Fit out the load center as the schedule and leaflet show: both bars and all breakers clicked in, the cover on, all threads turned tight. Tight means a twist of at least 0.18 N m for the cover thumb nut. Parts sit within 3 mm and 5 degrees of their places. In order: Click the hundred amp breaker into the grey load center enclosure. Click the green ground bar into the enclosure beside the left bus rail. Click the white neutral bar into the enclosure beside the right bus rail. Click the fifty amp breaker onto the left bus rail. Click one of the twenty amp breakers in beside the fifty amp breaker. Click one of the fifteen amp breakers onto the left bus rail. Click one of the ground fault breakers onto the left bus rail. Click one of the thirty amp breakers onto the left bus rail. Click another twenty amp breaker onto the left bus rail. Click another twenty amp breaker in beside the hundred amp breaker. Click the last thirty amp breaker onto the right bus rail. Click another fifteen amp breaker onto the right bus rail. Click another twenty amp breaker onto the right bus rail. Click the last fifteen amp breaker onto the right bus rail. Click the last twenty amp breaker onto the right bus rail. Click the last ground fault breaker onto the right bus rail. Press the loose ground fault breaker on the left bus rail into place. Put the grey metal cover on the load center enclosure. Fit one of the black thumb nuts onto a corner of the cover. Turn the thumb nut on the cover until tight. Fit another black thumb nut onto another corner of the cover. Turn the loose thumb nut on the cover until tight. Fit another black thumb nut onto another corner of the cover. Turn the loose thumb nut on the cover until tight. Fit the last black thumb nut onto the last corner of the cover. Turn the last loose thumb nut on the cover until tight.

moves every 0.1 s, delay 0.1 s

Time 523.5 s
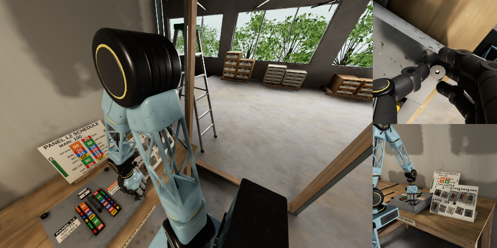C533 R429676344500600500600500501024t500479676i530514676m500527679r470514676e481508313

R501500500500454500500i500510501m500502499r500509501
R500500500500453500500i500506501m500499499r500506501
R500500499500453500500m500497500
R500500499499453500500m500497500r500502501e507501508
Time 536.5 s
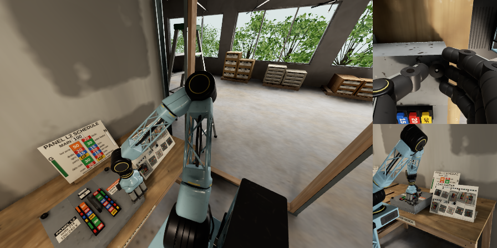C533 R429676344500600500575500434021t500479675i530518677m500524678r470519677e517539376

R501499501500551500500m500490497
R502499500500552500500t500517493i500495499m500489497r500495499e484471464
R502499499500553500500m500488497
R501499498500555500500i500498500r500498500e481474462
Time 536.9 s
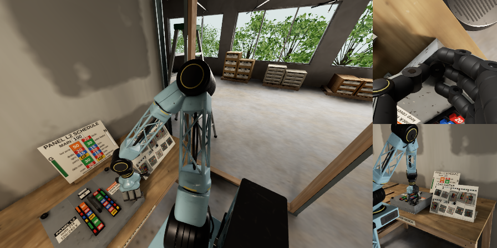C533 R429677345500600500512500401019t500482674i530511675m500524678r470511674e511527362

R501499497500556500500m500487496
R501499497500557500500i500499500r500499500
R500499497500557500500e478481463
R499499496500557500500
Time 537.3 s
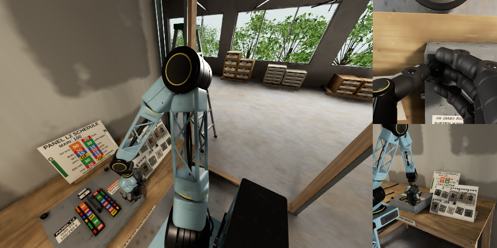C533 R430676345500600500437500422018t500481675i530509674m500523678r470509674e503517346

R499499496500556500500t500516494i500501501m500489497r500501501e481488469
R498499496500555500500t500515494m500490497e483491473
R497499497500554500500e485493476
R497499497500553500500t500514494i500501500m500491497r500501500
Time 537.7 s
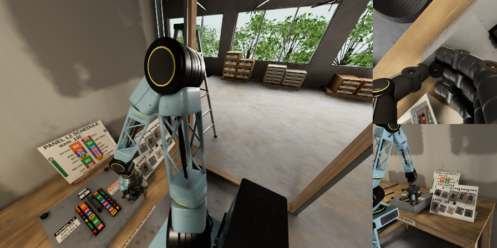C533 R430676344500600500400500490019t500480675i530510675m500522678r470510675e495512334

R496499497500552500500t500513495
R496499498501551500500i500501500m500492498r500501500
R496499499501550500500e490497487
R495499499500550501500
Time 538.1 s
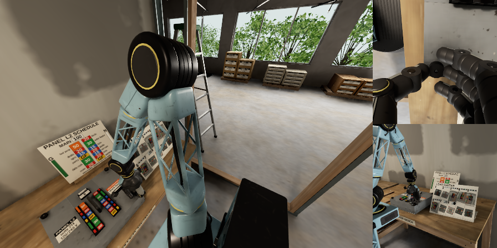C533 R430676344501600500420500560019t500480675i530511675m500523678r470511675e490510325

R495499500500550501500
R495499500500550500500
R495499500501549500500
R496499501501549501500m500490497
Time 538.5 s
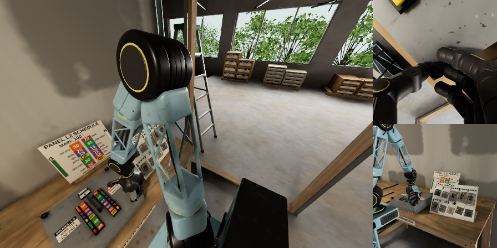C533 R430676344501600500479500598019t500481675i530511675m500523678r470511675e486509321

R496499501501549501500
R496500502500548500500t500512496m500490497
R497500502500547500500t500511496e496500497
R497499502500547500500t500510496i500501501r500501501
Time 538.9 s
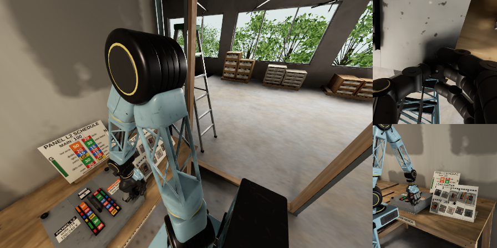C533 R430676343501600500546500589019t500481675i530511675m500523679r470511675e484508317

R498499502501547500500
R498500502501547500500t500509497m500490497
R499499502501547500500t500508497
R499499502500547501500i500501500m500490497r500501500
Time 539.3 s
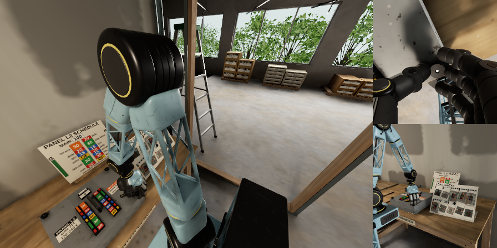C533 R429676344500600500591499541019t500482675i530512676m500524679r470512676e482508315

R499500502500545501500t500507497m500491497
R500500502500530500500t500506498
hold
hold
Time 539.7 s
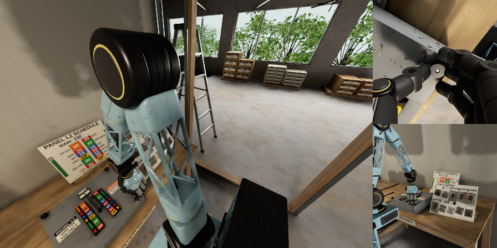C533 R429676344500600500600500491019t500481675i530513676m500524679r470513676e480508313

hold
Rt500504499m500495499
Rt500501500m500499500
Rt500499500m500501500
R500500501500497500500i500501500r500501500
R500500500500489500500t500499500i500502500m500501500r500502500
R500500500500479500500t500499500i500503500m500501500r500503500
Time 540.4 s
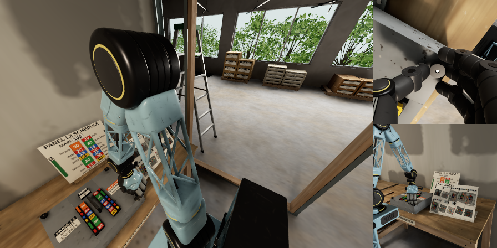C533 R429676344500600500600500492022t500480676i530513676m500526679r470513676e480508313

R501500500500467500500t500495499i500505500m500504499r500505500e504500506
R501500499500458500500t500491500i500510501m500507499r500510501
R501500499500453500500i500510501m500505499r500510501
R500500499500452500500i500508501m500501499r500508501
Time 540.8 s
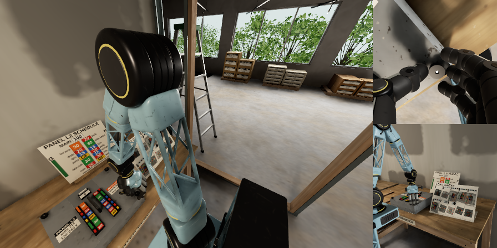C533 R429676344500600500594500534030t500476675i530518676m500529679r470518676e482508314

R500500500500452500500t500498500i500504501m500497500r500504501
R500500500500452500500m500496500
R500500500499452500500m500496500e507501510
R500500500499452500500
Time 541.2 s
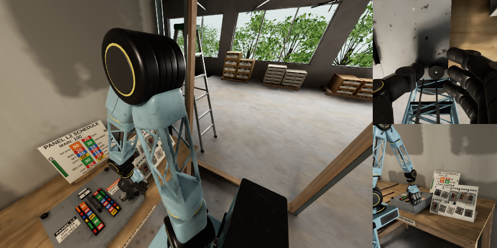C533 R429676344500600501551500586035t500471676i530526678m500529678r470526678e483508316

R501500501500453500500
R501500500500453500500
R501500499500452500500e507502511
R501500500500451500500
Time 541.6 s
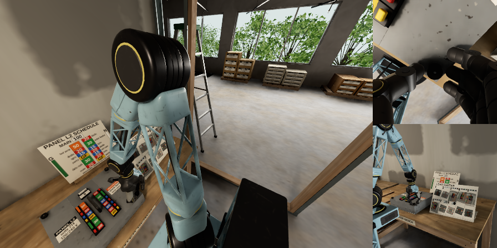C533 R429676344500600500486500599032t500471676i530526678m500527678r470526678e486508320

R501500501500450500500
R500500500499450500500
R500500500499451499500
R500500501500450500500e511504516
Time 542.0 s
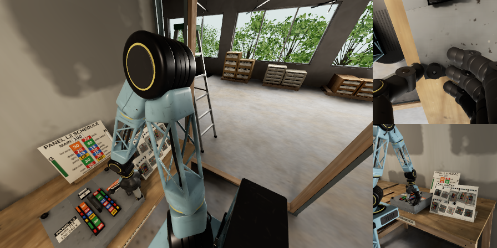C533 R430676344500600500424500565032t500471676i530526678m500527678r470526678e489509324

R500500501500449500500
R501500500500448500500
R500500501500448500500e514507522
R500500500500447500500
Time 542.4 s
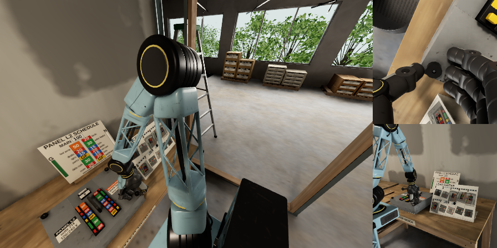C533 R430676344500600500400500499032t500471676i530526678m500527678r470526678e493511331

R500500501499445500500
R500500500499444500500
R499500500500444500500e520516535
R500500500500444500500
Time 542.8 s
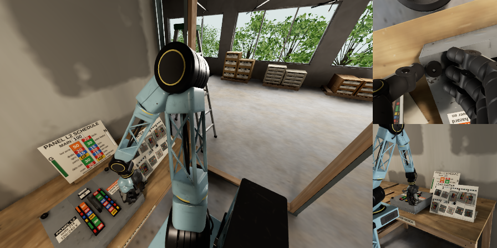C533 R430676344500600500430500429032t500471676i530526678m500527678r470526678e501515342

R500501501500444500500
R499501500500445500500
R499500499500446500500
R499500500500447500500e519529538
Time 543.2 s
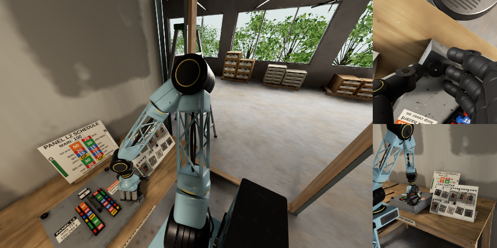C533 R429676344500600500502500400032t500471676i530526678m500527678r470526678e509524357

R500500500500448500500
R500501500500449500500
R499500499500450500500
R499500499500458500500e510528527
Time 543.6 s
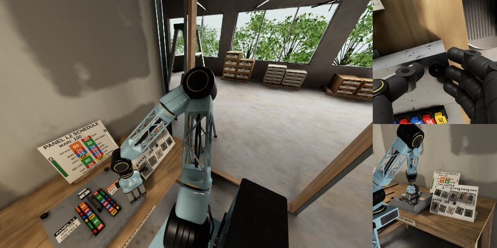C533 R429676344500600500570500428032t500471676i530526678m500527678r470526678e516536372

R500500500500476500500
hold
hold
hold
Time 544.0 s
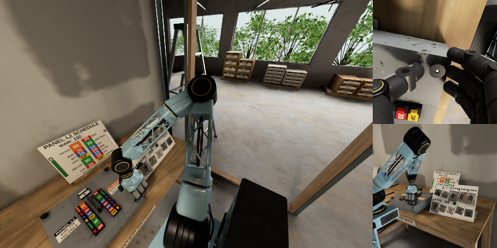C533 R429676344500600500592500461032t500471676i530526678m500527678r470526678e520543380

Rt500502500i500497500m500497500r500498500
R500500500500501500500t500505500i500495500m500494500r500495500
Rm500495500
R500500500500501500500t500504500i500495500m500501500r500495500
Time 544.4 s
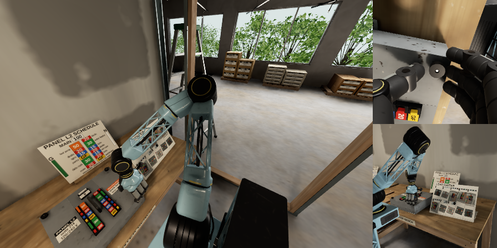C533 R429676344500600500592500460029t500473676i530524678m500526678r470525678e519543379

R500500500500502500500t500504500i500495500r500495500
R499500500500506500500t500504500r500495500
R500500500500520500500t500499500i500501500m500499500r500501500
R500500500500535500500t500504498i500498499m500495499r500498499
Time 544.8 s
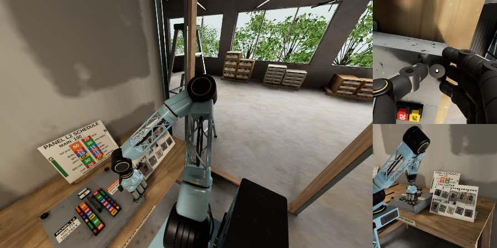C533 R429676344500600500590500456025t500478676i530518678m500527678r470519678e519542379

R500500499500545500500t500511496i500494498m500490498r500495498
R500500500500549500500t500519493i500490497m500488497r500490497
R501499500500550500500t500518493i500491497m500489497e485472467
R501499499500552500500i500494498m500488496r500494498
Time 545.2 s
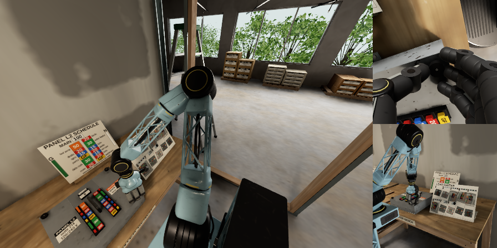C533 R429676344500600500551500414019t500481674i530514676m500523678r470514676e514532368

R501500498500553500500m500487496
R501500498500554500500t500515494i500499500m500488496
R501499497500554500500t500514495e481479463
R500499497500556500500t500513495i500501501m500489497r500501501
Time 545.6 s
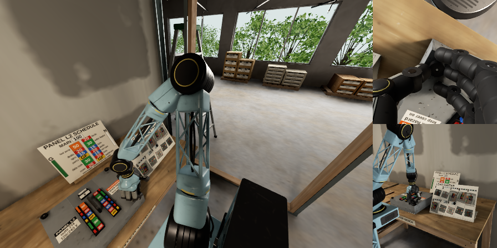C533 R429676345500600500479500402018t500482675i530508674m500523678r470509675e506521353

R500500497500557500500t500512495m500490497
R499500497500557500500i500502501m500491498r500502501
R498500497500554500500t500511496m500492498e483489473
R498500497500537501500t500511496m500493498r500502501
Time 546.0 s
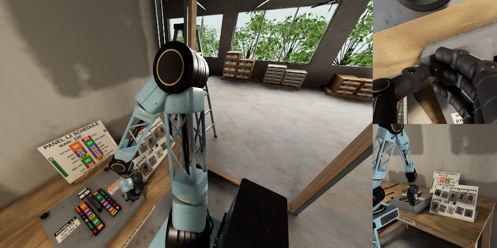C533 R430676345500600500415501447019t500480675i530509675m500522678r470510675e498514338

R498500497500516501500t500511496i500501500
Rt500511496m500494498
R497500498i500501500
Rt500512496
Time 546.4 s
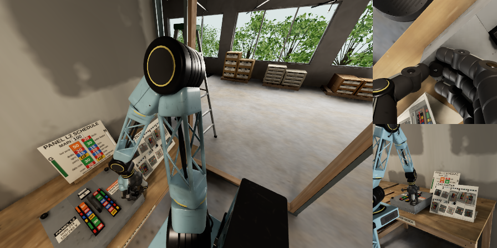C533 R430676344500600501402500479019t500480675i530510676m500522678r470511676e495512333

Rt500520491i500496498m500490496r500496498
R497500498499501500500t500526488i500493497m500486495r500493497
R497500498499517500500
R497500497500537500500r500495498
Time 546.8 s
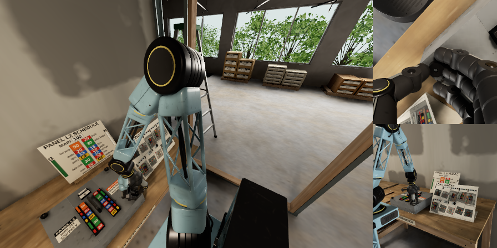C533 R430676344500600500402500481018t500481675i530506674m500522678r470507674e495512333

R496500497501549500500m500485495
R495500497501552501500i500499500e488495484
R495500498500552501500
R495500499500551501500
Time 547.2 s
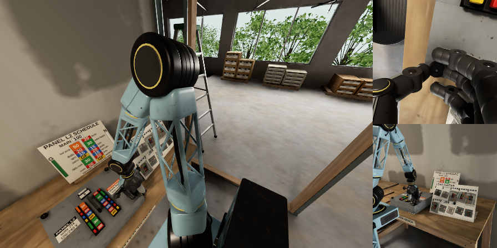C533 R431676344501600501412500548018t500482675i530504673m500523678r470504673e490510326

R494500500500551501500t500523489m500483494
R494499500500550501500
R494499501500549500500
R495500501501548500500
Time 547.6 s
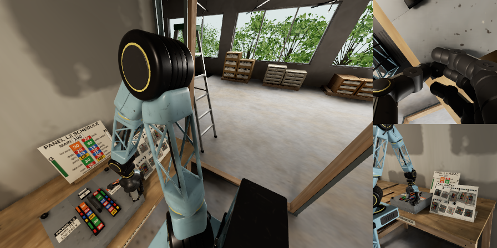C533 R430676343500600500466501594017t500483675i530504673m500523678r470504673e487509321

R495500502501548500500
R496500503501548501500e496500495
R496500503501548501500i500499500m500481493r500499500
R497500503501548500500
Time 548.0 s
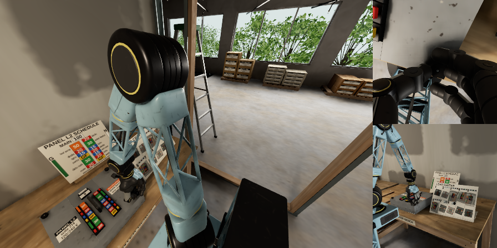C533 R430676343500600500533500594017t500483674i530504673m500524679r470503673e484508318

R497500503500545500500
R498500504500537500500i500499500m500479493
R499500504500527500500t500520491
R500501503501520500500
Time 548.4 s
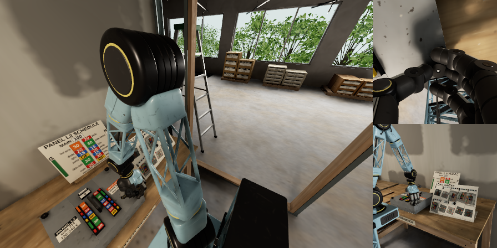C533 R429676343500600500580500561017t500485674i530503673m500525679r470503673e483508315

R501501502501514500500m500477492
R502501502500507500500
hold
hold
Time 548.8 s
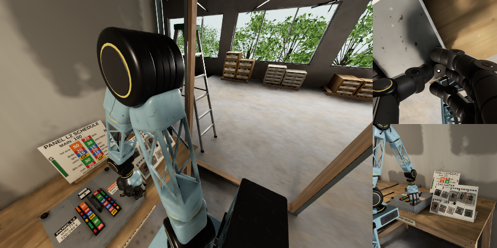C533 R429676344499600500588501547016t500487673i530502673m500526679r470503673e482508314

Rt500515493m500479493
Rt500506498m500491498
Rt500499500m500501500
Ri500501500r500501500
Rt500500499i500502500r500502500
Rt500501499m500501499
Rt500500499i500503500m500503499r500503500
R500501502500500499500t500495500i500509502m500505500r500509502
Rt500488502i500519504m500507500r500518504
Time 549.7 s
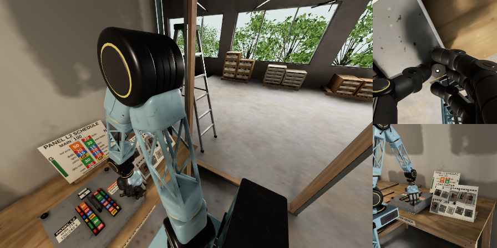C533 R429676344499600500589501547022t500483674i530504673m500528679r470505673e482508314

Rt500485502i500519504m500504500r500519504
R501501499t500489502i500515503m500501499r500514503
Rt500496501m500498499r500508502
Ri500504501m500497499r500504501
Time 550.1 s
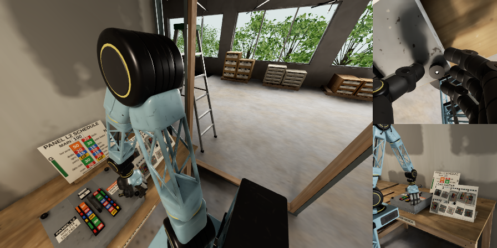C533 R429676344500600500589500546040t500470676i530523677m500533679r470523677e482508314

Rm500497500
Rm500496500
R500500500500499500500i500501500r500501500
hold
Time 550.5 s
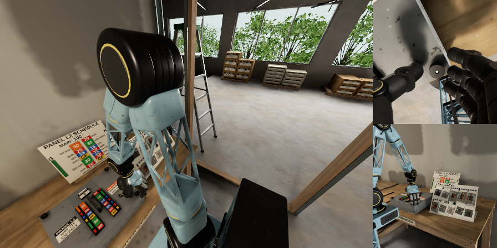C533 R429676344500600500588500547036t500470676i530527678m500529678r470527678e482508314

hold
Rt500501500
R500500500500499500500t500504499i500498500m500498500r500498500
Rt500501500i500499500r500499500
R500500500500498500500
R500500500500490500500
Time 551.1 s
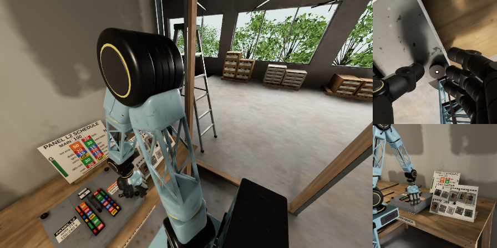C533 R429676344500600500588500548032t500472676i530526678m500527678r470526678e482508315

R500500500500480500500
R500500500500467500500
R501500500500458500500e506500508
R501500500500453500500
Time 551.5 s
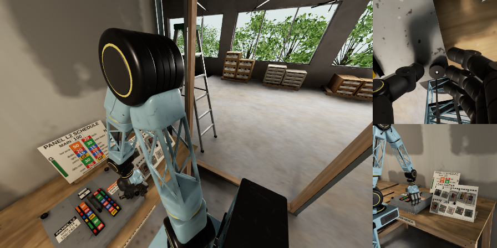C533 R429676344500600500572500570032t500471676i530526678m500526678r470526678e482508315

R501500500500453500500
R500500499499453500500
R500500499499453500500
R501500501500452500500
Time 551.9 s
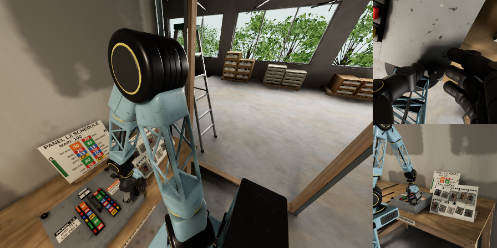C533 R429676344500600500513500599032t500471676i530526678m500526678r470526678e485508318

R501500501500452500500e508502511
R501500500500451500500
R501500501499450500500
R500500500499449500500
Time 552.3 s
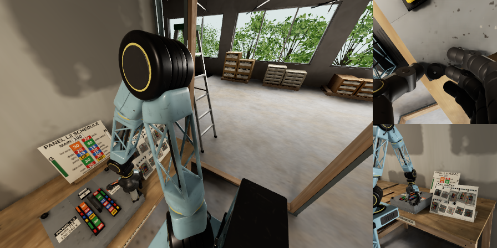C533 R430676344500600501447500585032t500471676i530526678m500526678r470526678e488509322

R500500500500457500500
R500500500500475500500
R500500500
hold
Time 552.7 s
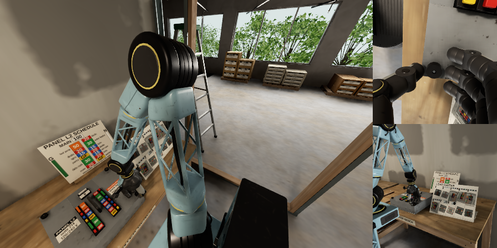C533 R430676344500600500409500542032t500471676i530526678m500526678r470526678e490510326

hold
Rt500503500i500498500m500497500r500498500
R500500500500501500500t500505500i500496500m500495500r500495500
Ri500496500m500495500
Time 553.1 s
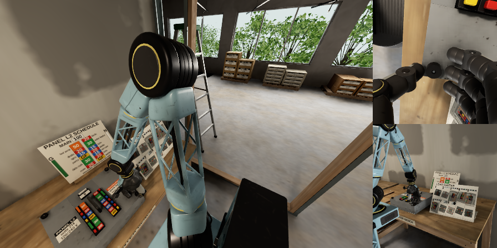C533 R430676344500600500409500541029t500472676i530526678m500525678r470526678e490510326

R500500500500501500500t500505500i500496500m500495500r500495500
R500500500500502500500t500499500i500496500m500495500r500495500
R500500500500506500500i500496500m500499500r500495500
R500500500500520500500t500501499i500499500r500501500e498500497
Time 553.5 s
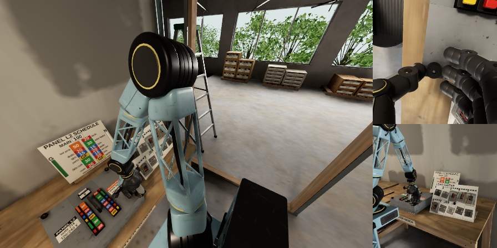C533 R430676344500600500410500544023t500474676i530521678m500521679r470519678e490510326

R500500500500532500500t500510497i500498499m500496498r500498499
R500500500500527500500t500517494i500495498m500491497r500495498
R500500500500513500500t500521492i500492497m500488496r500491497
R499500500500504500500
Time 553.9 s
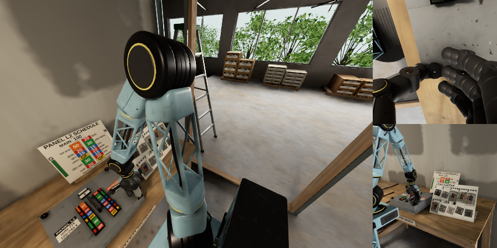C533 R430676344500600500430500571019t500478675i530517677m500521678r470516677e489509324

Rm500487495r500495498
Ri500497499m500486495r500497499
Rt500517494
Rt500520492i500497499m500483495r500497499
Rt500522491i500496499m500482494r500497499
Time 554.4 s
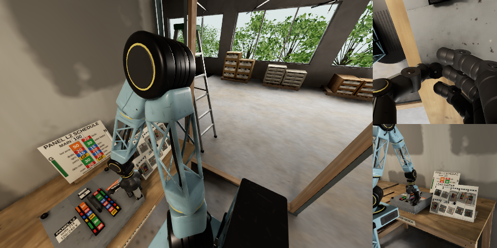C533 R430676344501600500431501573018t500480675i530511674m500521678r470509674e488509324

R498500501500504501500t500523490i500496499m500481494r500496499
R498500501501520501500m500480493
R498500501501538500500m500479493
R497500502500548500500i500499500
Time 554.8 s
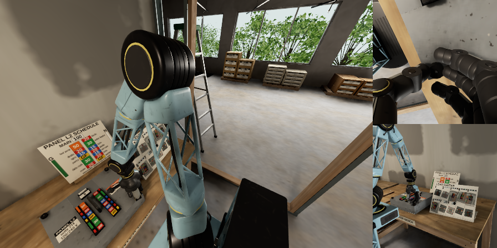C533 R430676343500600500445500584017t500482675i530507673m500522679r470505673e488509322

R498500503500550500500m500478492
R498500502501549500500e495499495
R497501502501549500500
R501502502500550500500t500519492i500499500m500475491r500498500
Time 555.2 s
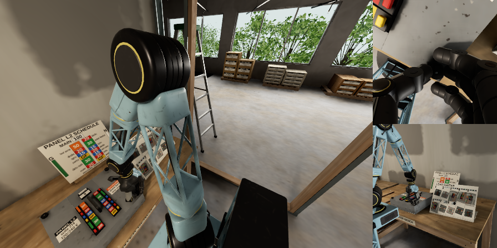C533 R429676344500600500511500599014t500486673i530506673m500523680r470505673e486508319

R503502502500550500500t500516493m500479493r500499500
R503503500500549500500
R502504500501549499500t500515494i500498500m500479493r500498500
R502504499500548499500
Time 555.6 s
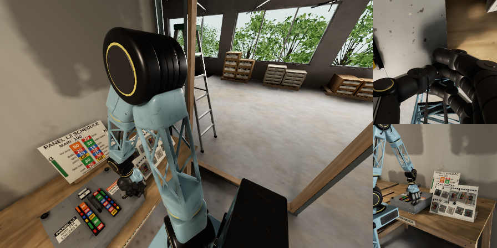C533 R429675344499600500572501570007t500491671i530505673m500522679r470504673e484508316

R503505498500546499500
R504505496500539499500
R503505495500530499500
R502506496499522499500t500515493i500498500m500477493r500498500
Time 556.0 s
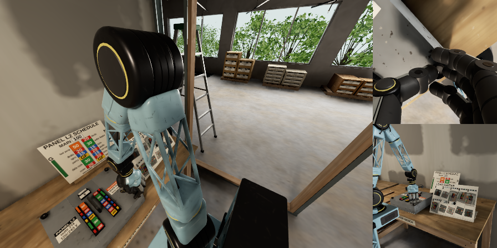C533 R429675345500600501598500518006t500493672i530504673m500522679r470502673e482508312

R502506496499517500500t500511494i500500501m500479494r500500501
R501506497499510500500t500508496i500502501m500482495r500502501
Rt500505498i500505502m500485497r500505502
R500507497
